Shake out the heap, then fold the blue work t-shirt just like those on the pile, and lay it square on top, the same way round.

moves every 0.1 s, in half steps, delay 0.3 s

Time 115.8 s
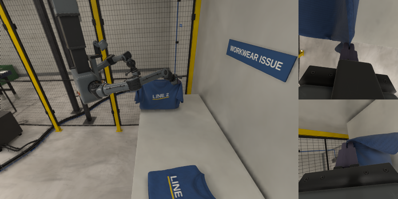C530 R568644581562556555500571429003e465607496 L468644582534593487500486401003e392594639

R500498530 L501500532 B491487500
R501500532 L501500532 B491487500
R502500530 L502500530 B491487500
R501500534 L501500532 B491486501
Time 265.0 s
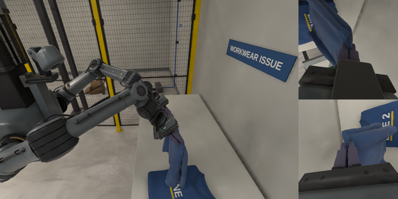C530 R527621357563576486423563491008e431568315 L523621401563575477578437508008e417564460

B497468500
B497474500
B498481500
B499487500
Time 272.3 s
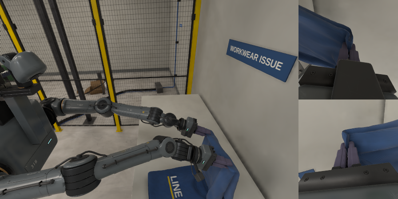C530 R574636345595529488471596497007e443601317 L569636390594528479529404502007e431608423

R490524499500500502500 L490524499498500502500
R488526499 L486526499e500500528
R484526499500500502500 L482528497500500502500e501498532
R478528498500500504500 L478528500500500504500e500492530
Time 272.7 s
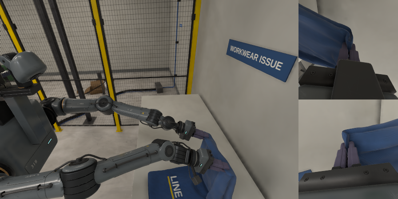C530 R572642345595530488469595497007e443602314 L567642390593530479531405503007e431607426

R474528498500500506500 L476528498500500506500e498490528
R472530498498500506500 L472530498500500506500
R468532497498500506500 L468532497498500506500
R466532497500500506500 L466532497498500506500
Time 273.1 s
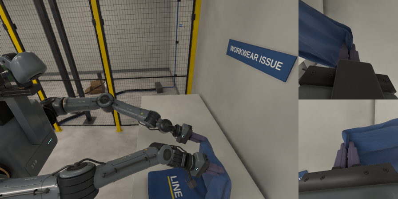C530 R567648345594533488466594497007e443601309 L563648389592533480534406503007e431606433

R466532497500500506500 L466532497500500506500
R466532497500500506500 L464532497501500508500
R462532497498500506500 L462532497499500508500
R457534495499500508500 L460534497498500506500
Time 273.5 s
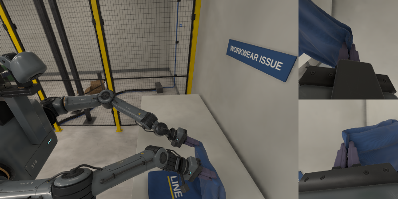C530 R559655344592538488462592496007e443600303 L555655389591537480538408504007e430604440

R456534498501500508500 L455536496500502506500
R455534496501500508500e498498480 L454534496501500508500
R452536496499500508500e499496484 L452534496499500508500
R452534496499500508500 L452534496499500508500
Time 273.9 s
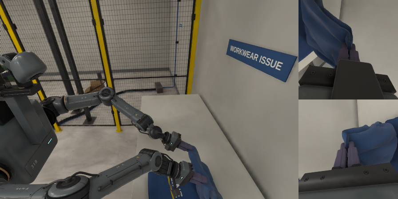C530 R550663343590542488457590496007e443600297 L546663388589541479543410504007e429603446

R452536496499500508500 L452536496499500508500
R454534496498502506500 L454534496501500508500
R455534496500502506500 L454534498500500506500
R455534496500500506500 L456534498498500506500
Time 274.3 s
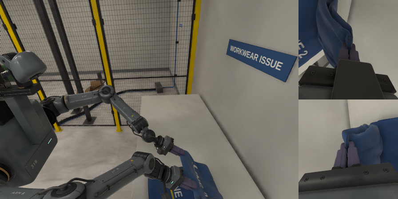C530 R539671342587548488451587495007e442600293 L535671387586547479549413505007e428602451

R455536496499500508500 L455534496498500506500
R458534497498500506500e497508492 L457534495500500506500
R458534497500500506500e499508492 L458536497501500508500
R457534495500500506500e499510490 L458534497499500508500
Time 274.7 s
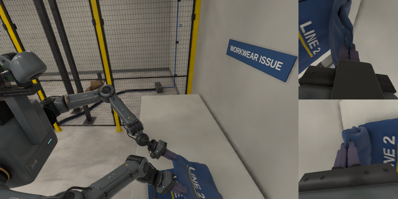C530 R529678341585552487447585495007e442603289 L524678386584550479553415505007e427603454

R457534495498500506500e502512494 L457534495498500506500
R460534497498500506500 L460532497500500506500
R462532497500500506500 L462532497500500506500
R466530497500500506500 L464530497
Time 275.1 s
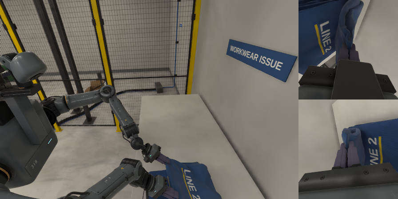C530 R519686340582555487444582494007e441605287 L515686385581555479557418506007e426605457

R468530497498500506500 L466530497498502504500
R472526498 L470528498498500506500
R474524498500500504500 L474524498
R476524496 L478522496500500504500
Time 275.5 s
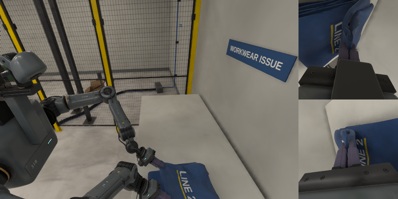C530 R511693339580559487440580494007e441609286 L507693384579557478560420506007e426608458

R478522498500500504500 L478522498
R478522500e498504506 L478522498
R482520499500502504500e502506506 L482520499500500502500
R490512499 L490512501
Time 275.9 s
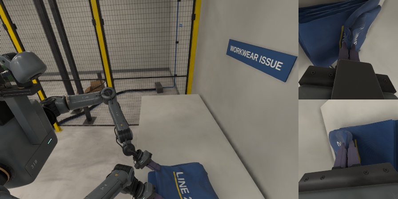C530 R506698339578561487438578494007e441612285 L501698384577559478562422506007e426610458

hold
hold
hold
hold
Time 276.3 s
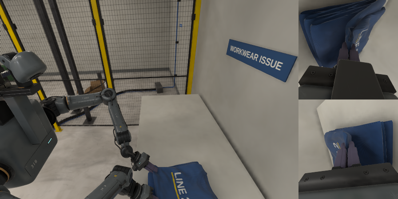C530 R503701338577562486437578495007e441613286 L499701384577560478562422506007e426611458

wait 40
R492506501 L492506499500500502500
R486512499 L484512497
R482514497498498502500 L482514497500502502500
R482514497 L484514497498502504500
R486514499500500502500 L486514497
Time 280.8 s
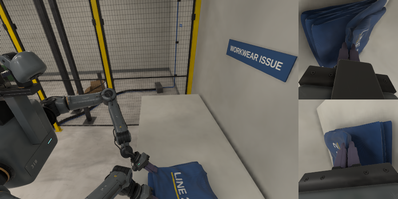C530 R502702338577562486437578494007e441613286 L498702383577560479563422506007e426612458

R488514499 L486512499
R488512497 L488512499
R488512497 L490512499
R490512499 L490512497
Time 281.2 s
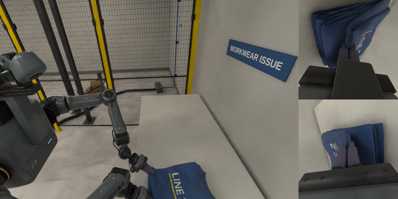C530 R499705338577563487436577494007e441615285 L494705383575562477564424506007e426613459

R492512499 L490512499e496518504
R492510499 L490512499e495522510
R492510499 L492510499e495520510
R494506498 L496504498
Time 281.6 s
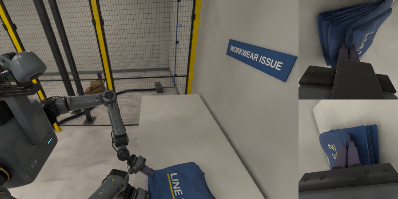C530 R497708337577563487436577494007e441617285 L492708382576562478564423506007e426616459

hold
hold
R500500500
hold
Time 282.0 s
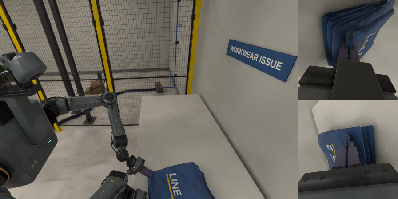C530 R495709337577563487436577494007e441618285 L491709382576562477564423506007e425618460

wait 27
R500498500500500500509 L500498500500500500510
R502496500500500500521 L502496500500500500521
R504496500 L504494500
R504494500500500500526 L504494502500500500531
R504492500 L504494502
R504494502 L504494500
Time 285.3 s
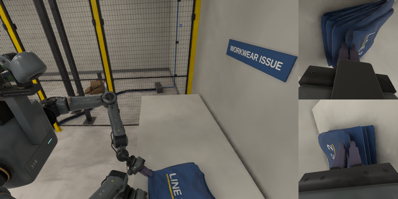C530 R496708337577563487436577494026e441617285 L491708382576561478564423506020e425618460

hold
hold
L500500500
R498500500
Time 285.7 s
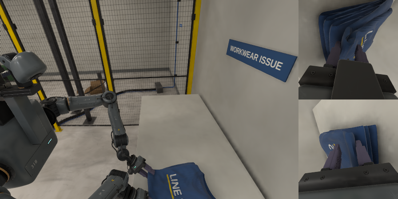C530 R497707337577563487436577494038e441617285 L492707382576561478564423506038e425617460

R492498499e502494502 L492498499
R486498497 L484498499
R478496498 L478496500
R474496498 L474496498
R472494498 L472494498
R470492498 L470492498
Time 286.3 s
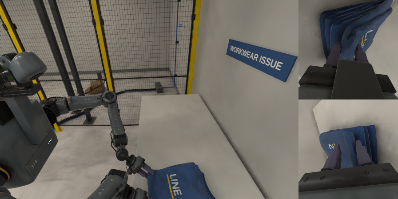C530 R494707337577563487436577494038e441616284 L490707382576561478564423506038e425617461

R468488497500500502500 L468486499500500502500
R466482497500500504500e498494500 L466482497500500504500
R466476497498502506500e507482511 L466476497500500504500
R468468499e510464521 L468468497500500506500
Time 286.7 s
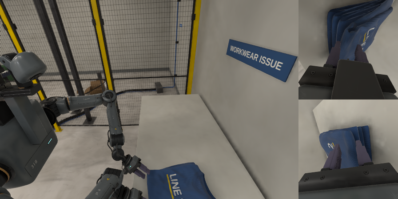C530 R488705337577563487436577494038e440618283 L483705382576562478564424506038e424616463

R468458499498500506500e508442521 L468458499501498508500e497486510
R470446496499500508500e504422522 L470448496499498508500e495488514
R473436494499500510500e497408518 L474438496499500508500e497478510
R482424499499500510500e487392513 L482422497499500508500
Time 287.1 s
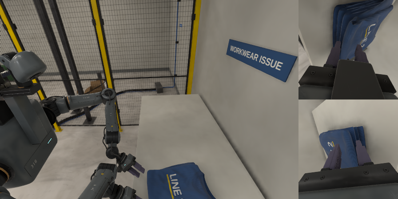C530 R480698336574566486433574494038e441609286 L475698381573565478567426506038e423613466

R490418499499502510500e477384512 L492418501501500510500
R496412500499502510500e465376511 L496412500501500510500
R502410500499500510500e452382504 L502410500499500510500
R506410502499500510500e453410486 L508412499499500510500
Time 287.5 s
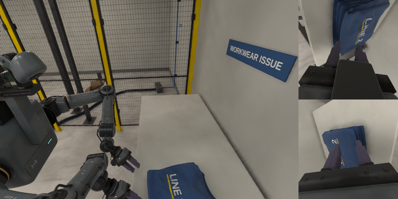C530 R475684335570570486428569493038e438587289 L470683380569569477572430507038e422605468

R512410501499500510500e458440473 L514412501501500510500
R518412501499500510500e456444477 L518412501501500508500
R520416502499500508500e455442490 L520416500499500508500
R520422504501500508500e461454493 L520422502499498510500
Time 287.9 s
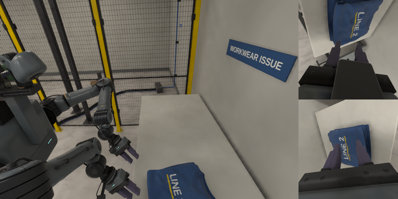C530 R475663335564575485424564493038e428566286 L471663380563574476577436507038e419592468

R520432502501500508500 L520432502501500508500
R520442500 L518442501500500504500
R512460501 L512458499500500502500
R506474502 L506474500
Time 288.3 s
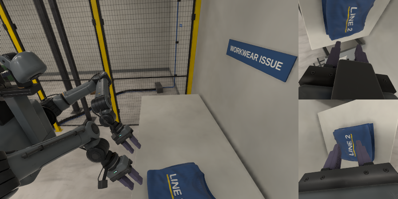C530 R480645336559579485419559492038e420556284 L475645381558578476581442508038e417583468

R502488500 L502488500
hold
hold
hold
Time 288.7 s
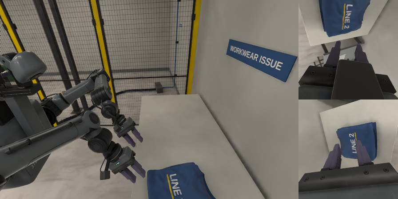C530 R482637336558580485419558492038e418555283 L478637381557579476582443508038e416580467

hold
hold
hold
hold
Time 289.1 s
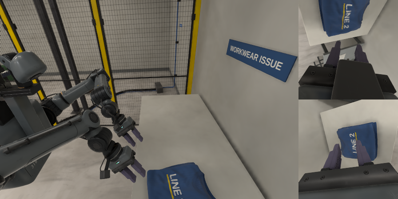C530 R482637336558580485419558492038e418555283 L478637381557578476582443508038e416580467

hold
hold
hold
hold
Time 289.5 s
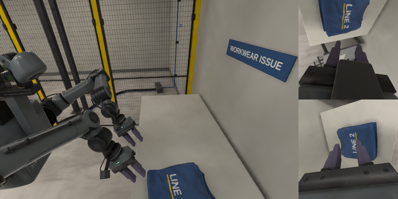C530 R482637336558580485419558492038e418555283 L478637381557578476582443508038e416580467

done
